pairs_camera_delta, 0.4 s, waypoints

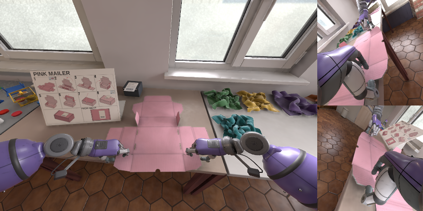R 165 230 469, -20 68 70, -95 -31 3, 20, tips 18 24 105, 17 73 107, 6 44 75, -10 40 66. L -172 232 466, 20 68 71, -95 32 -4, 19, tips 18 -24 104, 17 -72 107, 6 -44 74, -10 -40 66. Base. Head 0 43. Camera 1306, 0 -73 -68

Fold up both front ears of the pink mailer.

R: position x=-12 y=-10 z=-9 rotation rx=+0.4 ry=-0.2 rz=+1.6 grip=+1 thumb thumb_x=+0 thumb_y=+0 thumb_z=+1 index index_x=+0 index_y=+0 index_z=+0 middle middle_x=+0 middle_y=+0 middle_z=+0 ring ring_x=+0 ring_y=+1 ring_z=+0 | L: position x=+12 y=-10 z=-9 rotation rx=+0.1 ry=+0.0 rz=-1.7 grip=+1 thumb thumb_x=+0 thumb_y=+1 thumb_z=+1 index index_x=+0 index_y=+0 index_z=+0 middle middle_x=-1 middle_y=+0 middle_z=+0 ring ring_x=+0 ring_y=+1 ring_z=+0 | base forward=+0 left=+0 turn_left=+0.0
